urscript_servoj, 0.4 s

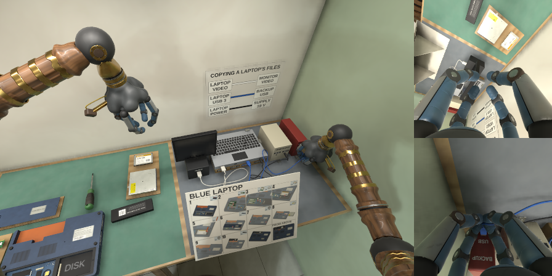R joints 69 40 -68 88 38 -84 -58, 729 -512 52, 32 2 -95, 47 86 18, 3, tips 0 -11 177, 10 -1 176, 3 11 177, -12 -3 177. L joints 57 84 -75 119 90 -96 -29, 618 229 397, 12 -12 -99, 1 99 -12, 30, tips 0 25 179, 24 0 179, 0 -25 179, -24 0 179. Torso joints 438. Base. Camera 116 -1 862, 68 0 -73, 0 -100 0
servoj([1.2043, 0.7014, -1.1791, 1.5326, 0.6690, -1.4578, -1.0104]) # right
rq_move(251) # right
set_thumb([0.000, -0.011, 0.177]) # right
set_index([0.010, -0.001, 0.176]) # right
set_middle([0.003, 0.011, 0.177]) # right
set_ring([-0.012, -0.003, 0.177]) # right
servoj([0.9981, 1.4718, -1.3067, 2.0815, 1.5661, -1.6809, -0.5078]) # left
rq_move(216) # left
set_thumb([0.000, 0.025, 0.179]) # left
set_index([0.024, 0.000, 0.179]) # left
set_middle([0.000, -0.025, 0.179]) # left
set_ring([-0.024, 0.000, 0.179]) # left
set_torso([0.438])
set_base([0.000, 0.000, 0.0000])

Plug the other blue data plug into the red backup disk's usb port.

servoj([1.1819, 0.7106, -1.1714, 1.5148, 0.6711, -1.4489, -1.0042]) # right
rq_move(255) # right
set_thumb([0.000, 0.000, 0.171]) # right
set_index([-0.005, 0.000, 0.167]) # right
set_middle([0.000, -0.007, 0.167]) # right
set_ring([0.006, 0.000, 0.167]) # right
servoj([0.9973, 1.4714, -1.3075, 2.0791, 1.5657, -1.6807, -0.5094]) # left
set_thumb([0.000, 0.024, 0.179]) # left
set_index([0.025, 0.000, 0.179]) # left
set_ring([-0.024, 0.000, 0.178]) # left
set_base([0.000, 0.000, -0.0004])
